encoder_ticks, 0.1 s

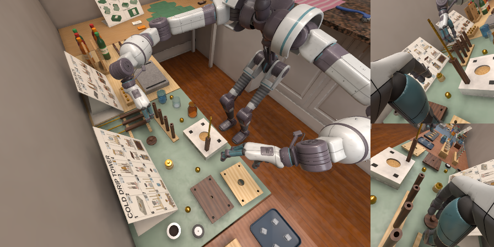R joints 111 29 -76 71 107 -70 -46, 855 -30 140, -4 2 -100, 11 99 2, 35, tips 22 30 153, 30 85 155, 6 86 154. L joints 46 81 -12 103 119 -49 -46, 681 453 180, 23 -25 -94, -63 70 -34, 119, tips 22 14 152, 30 -130 154, 6 -130 154. Torso joints 389. Base. Camera 1012 570 861, -31 -48 -82, -81 59 -4
3306,2373,1187,2850,3262,1254,1522,35,22,30,153,30,85,155,6,86,154,2571,2964,1907,3219,3399,1489,1523,119,22,14,152,30,-130,154,6,-130,154,389,0,0,2048

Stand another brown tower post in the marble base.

3294,2316,1198,2676,3291,1186,1430,35,22,30,153,30,85,155,6,86,154,2570,2964,1907,3218,3400,1488,1521,119,22,14,152,30,-130,154,6,-130,154,389,0,0,2048
